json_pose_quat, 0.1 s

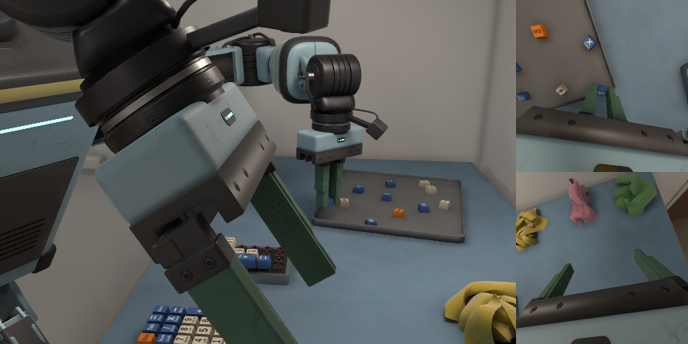R 690 -207 210, 52 22 -83, 39 -92 1, 110. L 430 400 45, 0 0 -100, -34 -94 0, 17. Base. Camera 805 -443 363, -50 82 -28, 85 52 1
{"right": {"position": [0.690, -0.207, 0.210], "rotation": [0.056, -0.936, -0.190, -0.290], "gripper": 0.110}, "left": {"position": [0.430, 0.400, 0.045], "rotation": [0.000, -0.985, 0.171, 0.000], "gripper": 0.017}, "base": [0.000, 0.000, 0.000]}

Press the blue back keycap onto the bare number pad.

{"left": {"position": [0.433, 0.372, 0.066], "rotation": [0.001, -0.992, 0.123, 0.000], "gripper": 0.012}}
